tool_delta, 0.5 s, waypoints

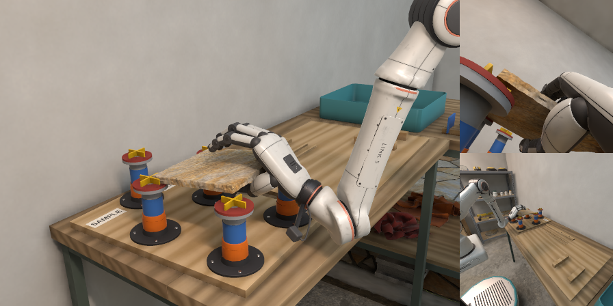R -33 361 946, -82 21 54, -16 -98 14, 64, tips 22 17 175, 30 103 177, 6 101 178, -18 101 172, -39 106 155. Base. Camera 1355, -1 34 94, 100 4 0

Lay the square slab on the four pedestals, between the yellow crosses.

R499498500503500501496t500506501i500502500m500502500r500503500l500502500 B499500500
